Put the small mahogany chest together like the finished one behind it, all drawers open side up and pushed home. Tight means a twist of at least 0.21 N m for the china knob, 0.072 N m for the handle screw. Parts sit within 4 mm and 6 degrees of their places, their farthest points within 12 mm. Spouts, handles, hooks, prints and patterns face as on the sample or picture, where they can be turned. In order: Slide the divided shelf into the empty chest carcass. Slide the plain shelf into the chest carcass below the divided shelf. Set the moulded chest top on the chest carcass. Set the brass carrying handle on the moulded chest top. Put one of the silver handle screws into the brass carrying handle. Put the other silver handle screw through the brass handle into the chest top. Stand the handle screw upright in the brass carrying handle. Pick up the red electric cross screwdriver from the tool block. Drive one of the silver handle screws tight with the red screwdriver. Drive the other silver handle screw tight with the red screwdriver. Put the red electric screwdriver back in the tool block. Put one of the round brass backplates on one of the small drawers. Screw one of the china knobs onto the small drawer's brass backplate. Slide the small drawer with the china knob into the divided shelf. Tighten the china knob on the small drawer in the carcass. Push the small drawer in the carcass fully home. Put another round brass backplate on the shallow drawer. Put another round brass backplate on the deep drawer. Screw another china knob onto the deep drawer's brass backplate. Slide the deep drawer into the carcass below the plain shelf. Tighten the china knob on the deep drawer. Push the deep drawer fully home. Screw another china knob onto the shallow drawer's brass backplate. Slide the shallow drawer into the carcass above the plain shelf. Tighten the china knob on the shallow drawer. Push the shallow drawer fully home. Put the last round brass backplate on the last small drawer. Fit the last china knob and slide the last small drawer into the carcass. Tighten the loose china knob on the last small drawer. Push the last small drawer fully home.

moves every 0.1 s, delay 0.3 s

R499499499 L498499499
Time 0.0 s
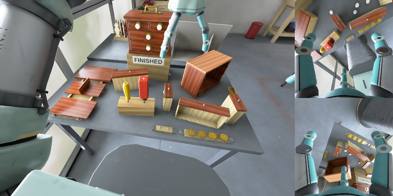C547 R606554295500600500403500523142t500418647i571541647m429541647e619493226 L525544348500600500597500477142t500582647i571459647m429459647e463500317 E513547

hold
L499499499500500499500
L500499498499501498500
R498498499 L501500497499502496500
L501500497498503494500e495501502
L502500496498503492500
L503499496497503491500e491500502
L505499494496504489500e489502503
L507499493495504487500e487502503
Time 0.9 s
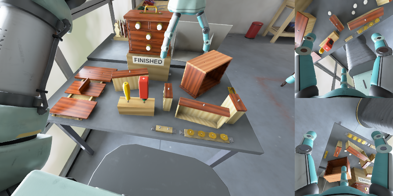C547 R606554295500600500403500523142t500418647i571541647m429541647e619493226 L526544347506600498596494474142t500582647i571459647m429459647e460500318 E513547

L509497492494503484500e483503504
L510495491494503482500e480503505
L511492490493502480500e478504505
L512489488492501478500e476505505
L513485487490499476500e474506504
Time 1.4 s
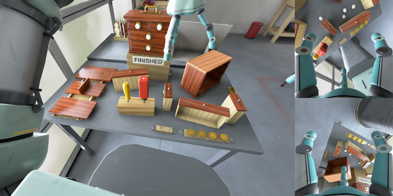C547 R606554295500600500403500523142t500418647i571541647m429541647e619492226 L530544345522597491593477471142t500582647i571459647m429459647e454500319 E513547

L514480487489498474500e473507504
L513475488488496472500e471507504
L512469489487493471500e469508503
L509464492485491470500e467509502
L506460496483488469500e466510502
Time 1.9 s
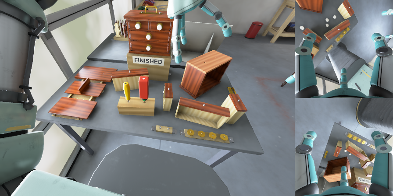C547 R606554295500600500403500523142t500418647i571541647m429541647e619493226 L538537339555580479577441477142t500582647i571459647m429459647e443502320 E513547

L502456501482486469500e465511501
L498454507480483470500e465512500
L492454513478480471500e465513499
L486455520476478472500e464514497
L479458527474476473500e464515496
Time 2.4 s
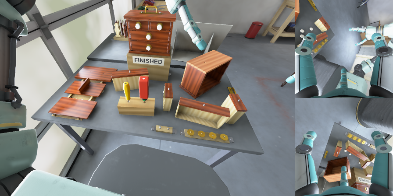C547 R606554295500600500403500523142t500418647i571541647m429541647e619493226 L542522338585548476550413502142t500582647i571459647m429459647e428505320 E513547

L472464534472474475500e464516495
L466472539471473477500e465516494
L460482543470472480500
L455493544469471483500
L451505544467471486500
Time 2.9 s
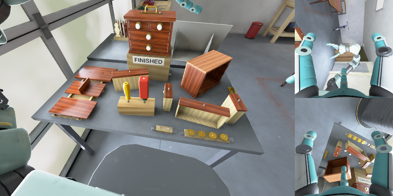C547 R606554295500600500403500523142t500418647i571541647m429541647e619493226 L535504349600506498506411545142t500582647i571459647m429459647e412510318 E513547

L448516541467472489500
L446527537466473491500e469517488
L445536530467473494500e471518488
L445545523467475497500e472519488
L446552515467477500500e474517487
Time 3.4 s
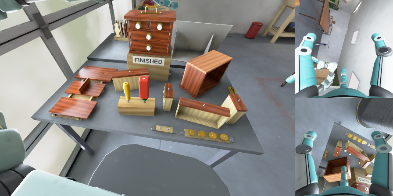C547 R606554295500600500403500523142t500418647i571541647m429541647e619493226 L516504369592493540464443574142t500582647i571459647m429459647e398516313 E513547

L448557507467479502500e476515486
L450560498468480503500e478515486
L453560491470482505500e479514486
L456558484472484506500e480514486
L459556479473487507500e483513487
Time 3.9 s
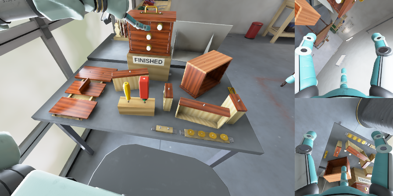C547 R606554296500600500403500523142t500418647i571541647m429541647e620493226 L491528378570520568434484573142t500582647i571459647m429459647e386524307 E513547

L463553475475489507500e485513488
L466548473477491508500e486511488
L470542471479493508500e488511490
L473537471481494508500
L477532472484495507500
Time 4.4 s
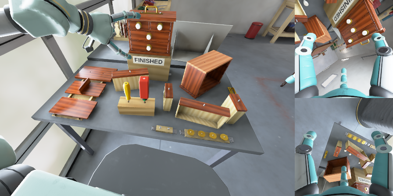C547 R606554296500600500403500523142t500418647i571541647m429541647e620493226 L473552370554552566421504561142t500582647i571459647m429459647e378530301 E513547

L480527474486496506500
L483522477488497505500
L486517480490498504500
L490512485493499504500
L493508489495499503500
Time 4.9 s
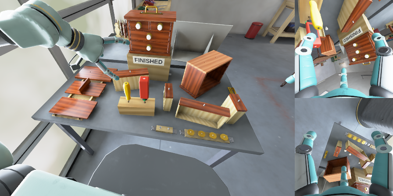C547 R606554296500600500403500523142t500418647i571541647m429541647e620493226 L463567359543571555416509554142t500582647i571459647m429459647e374534297 E513547

hold
hold
hold
hold
hold
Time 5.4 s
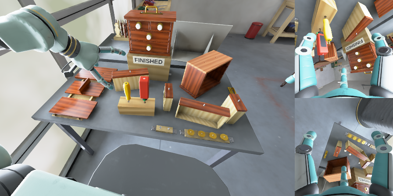C547 R606554296500600500403500523142t500418647i571541647m429541647e620493226 L460571354540576551415510552142t500582647i571459647m429459647e373534295 E513547

hold
L500497498
hold
hold
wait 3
R500499498501500501500
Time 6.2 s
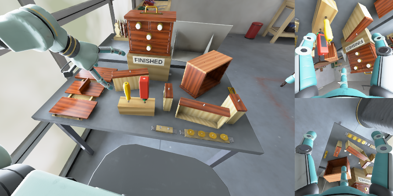C547 R606554296500600500403500523142t500418647i571541647m429541647e620493226 L460571354540576551415510552142t500582647i571459647m429459647e373534295 E513547

R501499497502500502500
R501500496503500505500e503503494
R501500496504500507500e504504490
R501500495505500510500e505506487
R500499495507500512500e508510483
R500499495509500514500e510512479
R499499495511500516500e512516476
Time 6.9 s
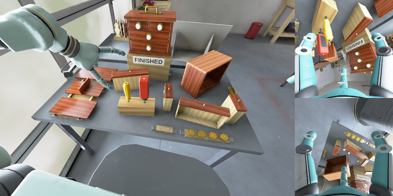C547 R606555295493600504403492523142t500418647i571541647m429541647e621494223 L460571354540576551415510552142t500582647i571459647m429459647e373534295 E513547

R498498496513501518500e514519473
R497497498516501521500e515523472
R497495501518501523500e516527471
R497493503520501524500e516532472
R496491506522502526500e517537474
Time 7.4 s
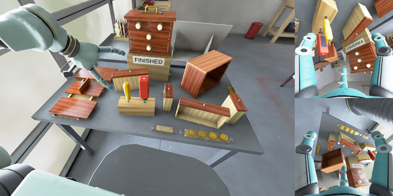C547 R605554294466591523410462519142t500418647i571541647m429541647e626501212 L460571354540576551415510552142t500582647i571459647m429459647e373534295 E513547

R496488509523504527500e517541475
R497486513525505528500e517544479
R499483516526506529500e517548484
R501481520526507530500e517552489
R503480523525508531500e517555496
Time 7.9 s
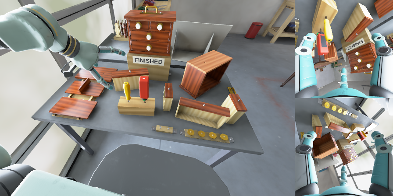C547 R603550298441565548429430506142t500418647i571541647m429541647e633517200 L460570354540576551415510552142t500582647i571459647m429459647e373534295 E513547

R505481527523509532500e516556503
R506482530521510532500e515556511
R506485535518511531500e514556519
R503489539514511530500e512552527
R499494544509510529500e510549535
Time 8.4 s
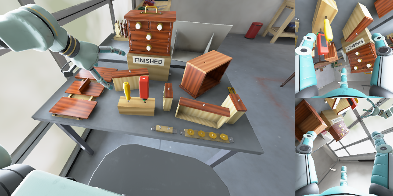C547 R605540311430508571470407481142t500418647i571541647m429541647e640539198 L460570354540576551415510552142t500582647i571459647m429459647e373534296 E513547

R493500548504509528500e507543542 Le501501501
R486505552499508525500e505537549
R475511555495506521500e502529556
R463516556490503517500e500519559
R451521555486500512500e497511562
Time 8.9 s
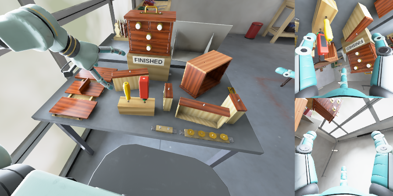C547 R604538328443477579502404473142t500418647i571541647m429541647e644558212 L460570354540576551415510552142t500582647i571459647m429459647e373534295 E513547

R441525551482498506500e494503563
R434529546479497500500
R431533538478497493500e488484561
R434536529477497486500e486477557
R442537519478497479500e486473550
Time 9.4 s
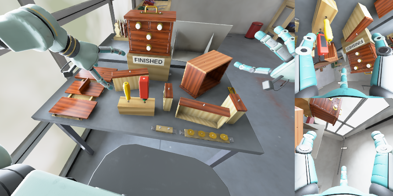C547 R585548351447484583518402493142t500418647i571541647m429541647e642563237 L460571354540576551415510552142t500582647i571459647m429459647e373534295 E513547

R455536510480498475500
R469533502483498472500
R481529497486499472500e487471526
R491524494488499471500e489474520
R498520492489499472500e490480517
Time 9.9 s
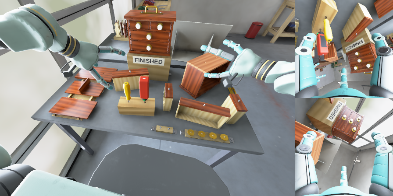C547 R562564360446524581490403522142t500418647i571541647m429541647e637553257 L460571354540576551415510552142t500582647i571459647m429459647e373534295 E513547

R503516491491499473500
R507513490492498474500
R509510490493498476500
R511508489493498477500e493484508
R511505489494498479500e493487508
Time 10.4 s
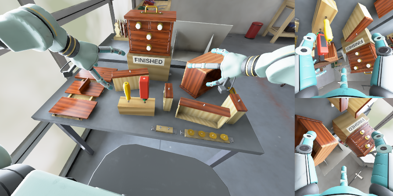C547 R561574357460555574453419535142t500418647i571541647m429541647e633544263 L460570354540576551415510552142t500582647i571459647m429459647e373534295 E513547

R510504489494498481500e494489507
R510502490495498483500e494489506
R509501491496498485500e495490505
R509500492497498487500e496493504
R508499494497498490500
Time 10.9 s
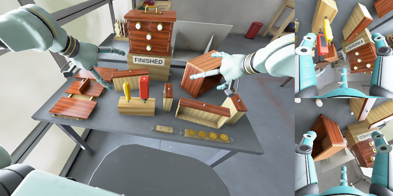C547 R566578353479572566429442540142t500418647i571541647m429541647e631537265 L460571354540576551415510552142t500582647i571459647m429459647e373534295 E513547

R506499495498499492500
R504499496498499495500
hold
R501498498
R501498499500500499500
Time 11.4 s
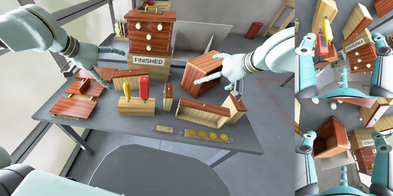C547 R569578351487576563421453540142t500418647i571541647m429541647e630535266 L460571354540576551415510552142t500582647i571459647m429459647e373534295 E513547

hold
hold
hold
hold
hold
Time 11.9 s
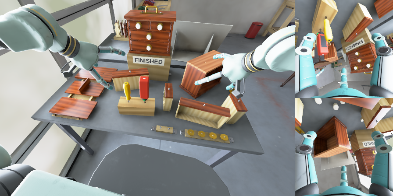C547 R570578351487577563421454540142t500418647i571541647m429541647e629534266 L460571354540576551415510552142t500582647i571459647m429459647e373534295 E513547

R500498498
R500498497
hold
R500498498
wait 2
R498496509497500500500t500507500i494497500m506497500 L501492501495500504500t500493500i494503500m506503500
R496493520494500499500t500512500i490494500m510494500 L501484503489501508500t500488500i489506500m510506500
R493490534490500498500t500511500i490494500m510494500 L503474507483501513500t500489500i490506500m510506500
R491489541488500498500t500509499i491495499m509495499 L503469509480501515500t500491500i491506500m509505500
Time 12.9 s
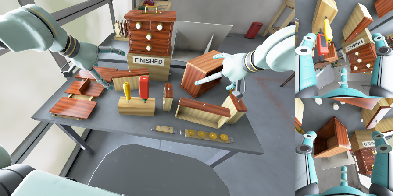C547 R569578350487577563421454540142t500418647i570541647m429541647e629534267 L460571354540577551415510552142t500582647i571459647m429459647e373534295 E513547

R490489538488500498500t500506500i491495500m509495500 L503470508481501514500t500494500i491506500m510506500
R492490530490500499500t500505500i490494500m510494500 L503475505484501512500t500495500i490505500m510506500
R495493516t500505500i490494500m510494500 L502484501t500495500i490505500m509505500
R498495506t500507500i490494500m510494500 L501491498496500504500t500493500i490505500m510506500
Rt500508500i490494500m510494500 L500496498t500492500i490506500m510506500
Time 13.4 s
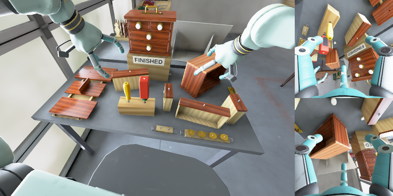C548 R566574365489586549420463547109t500435647i553531647m447531647e616528280 L460560357524593528414507551109t500565647i553470647m447470647e387517303 E513547

Rt500508500i490494500m510494500 Lt500492500i490506500m510506500
Rt500508500i490494500m510494500 Lt500492500i490506500m510506500
Rt500509500i490494500m510494500 Lt500492500i490506500m510506500
Rt500509500i491495500m509495500 Lt500492500i489506500m511506500
Rt500511500i495497500m505497500 Lt500489500i489507500m511506500
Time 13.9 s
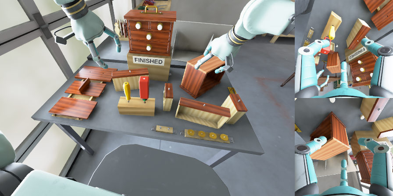C547 R566573367490587548420464548081t500446647i539523647m461523647e614527283 L460558357521595524414506550082t500555647i539477647m460477647e390515305 E513547

R501499499t500512500i496498500m504498500 Lt500488500i489507500m511506500
Rt500505500 Lt500488500i495503500m505503500
Rt500508498i487493496m513493496 Lt500487499i495503499m505503499
Rt500504500i499500500m501500500 Lt500487500
Rt500508498i493496497m507496497 Lt500496499i492504498m507504498
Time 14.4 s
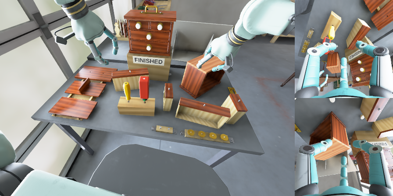C547 R566573367490587548420464548054t500462647i529517647m471517647e614527283 L460558357521595524414506550045t500537647i523487647m477486647e390515304 E513547

Rt500501501i506503502m494503502 Lt500487494i480511490m520512490
Lt500496499i497502499m503502499
Lt500488496i491506495m510505495 B500501503
Ri502501500m498501500 Lt500505502i508495504m492495504 B499505511
Lt500504503i509495504m491495504 B498511524
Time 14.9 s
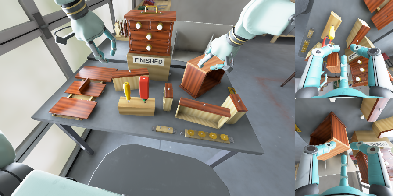C548 R566573367490587548420464548043t500468646i525514646m475514646e614527283 L460558357521595524414506550014t500521644i510494642m489494642e390515304 E513547

B497517537
B496523549
B495527559
R497498499500500499500 B494531567
B494534574
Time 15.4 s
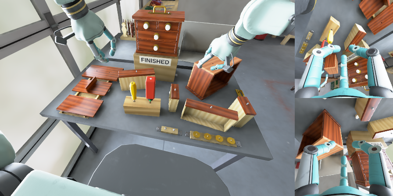C547 R565574367489587548420464548049t500467647i528516647m472516647e613527283 L460558357520595524414506550029t500523647i519489646m481489646e389515304 E513547

B493536579
B492537582
B492537582
B493537580
B493535576
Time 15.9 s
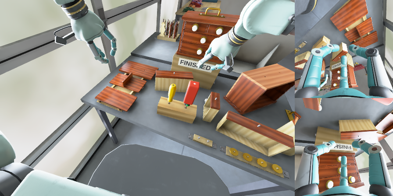C548 R566574367490587548420465548049t500467647i528516647m472516647e614527282 L460559356521595524414506550030t500523647i519489646m480489646e390515304 E513547

B493532570
B494528562
B496523552
B497518540
B498513528
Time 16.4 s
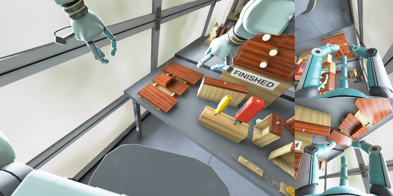C548 R566573367490587548419465548049t500467647i528516647m472516647e615527282 L461559357521595524414506550030t500523647i519489646m480489646e391515304 E513547

B499507515
hold
hold
hold
hold
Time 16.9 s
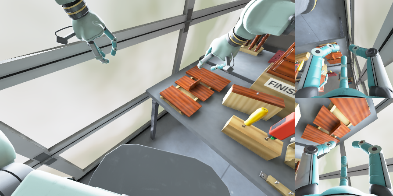C548 R566573367490587548419465548049t500467647i528516647m472516647e615527282 L461559357521595524414506550030t500523647i520489646m480489646e391514304 E513547

hold
R498509503499503496500 L499499499
R497522508498507493500
R496539514496511488500
R494551520496514485500
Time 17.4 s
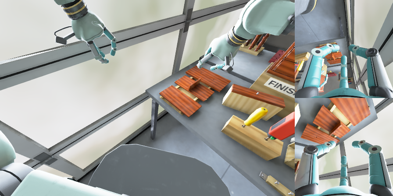C547 R566574368491587548420465548049t500467647i528516647m472516647e614527283 L460559357521595524414506550030t500523647i519489646m480489646e390515304 E513547

R493560523496516482500
R492564525496517481500
R494562524497516482500
R496558522498514484500
R500547517499511487500
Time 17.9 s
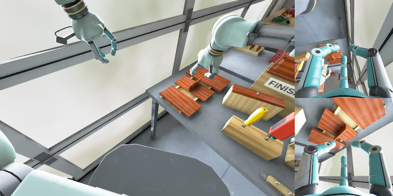C548 R564592375515589542424483563049t500467647i528516647m472516647e597532297 L460559357521595524414506550030t500523647i520489646m480489646e390515305 E513547

R502535512499508491500
R502520506500505495500
hold
hold
R501499499
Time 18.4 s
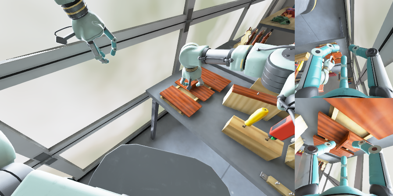C548 R564614383540585534435500576049t500467647i528516647m472516647e579544307 L461559357521595524414506550030t500523647i520489646m480489646e390514304 E513547

hold
hold
hold
R504506501
R508513505
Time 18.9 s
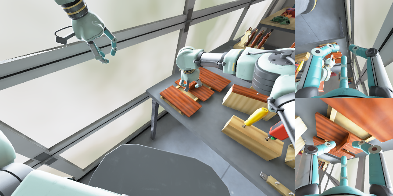C548 R564615384541585534436500577049t500467647i528516647m472516647e579544307 L461559357521595524414506550030t500523647i520489646m480489646e390515304 E513547

R512520507
R513522509
R512520507
R509517506
R506509503
hold
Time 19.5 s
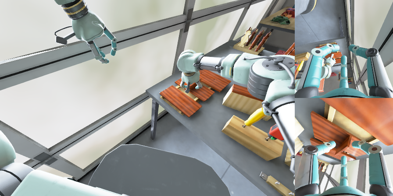C548 R568622387541585534436500577049t500467647i528516647m472516647e578551308 L461559357521595524414506550030t500523647i519489646m480489646e390515304 E513547

hold
Ri502501501
hold
hold
Rt500513502i501500501m507496500
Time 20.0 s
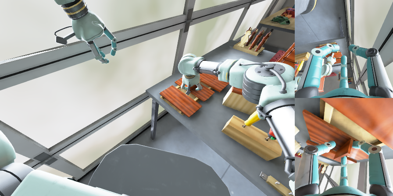C548 R569626388540585534436500577049t500467647i527516646m472516647e578554308 L461559357521595524414506550030t500523647i519489646m480489646e390515304 E513547

Rt500518499i495497501
Rt500520497i490494501
Rt500522493m505497500
Rt500520493i493495500m504497500
Rt500516493i497497499m501499500
Rt500521489i499496498m500498499
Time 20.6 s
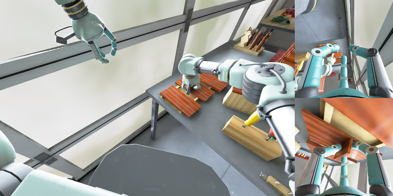C548 R570626388541585534436500577021t500492644i519512648m479513647e578554308 L461559357521595524414506550030t500523647i520489646m480489646e390515304 E513547

Rt500522487i503494497m499495498
Ri507492497m499492498
Ri508487496m499486497
Ri506486496m499483496
Ri502484497m501482496
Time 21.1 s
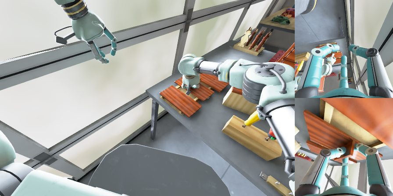C548 R570626388541585534436500577021t500500643i520518647m479518647e578554308 L461559357521595524414506550030t500523647i519489646m480489646e390515304 E513547

hold
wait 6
R501496498
R501488498
R500478497
R499464494e502476498
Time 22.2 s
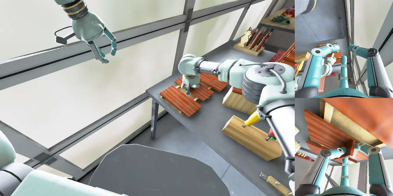C548 R570626388541585534436500577022t500499643i523518645m479517646e578554308 L461559357521595524414506550030t500523647i520489646m480489646e390515304 E513547

R498454490
R497445484
R496442479
R495440475 L501498498
R495440473
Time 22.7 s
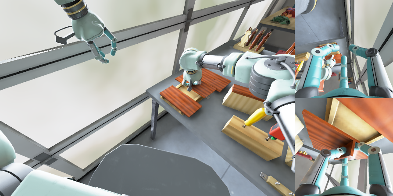C548 R569614386541585534436500577022t500499643i523518645m479517646e581543307 L461558357521595524414506550030t500523647i519489646m480489646e390514304 E513547

R495440472
R494440471
R494441471
R494441471
R494442471
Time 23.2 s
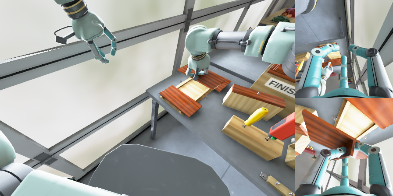C548 R567590376540585535436500577022t500499643i523518645m479517646e586524300 L461558357521595524414506550030t500523647i519489646m480489646e390514304 E513547

R495443472
R495450475
R496460480
R498476487
hold
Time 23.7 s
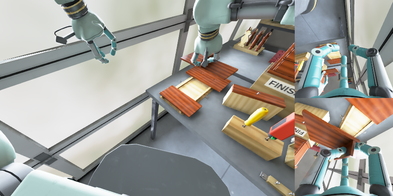C548 R564564364540585535436500577022t500499643i523518645m479517646e587507291 L461558357521595524414506550030t500523647i519489646m480489646e390514304 E513547

hold
R501498499
hold
hold
B500497496
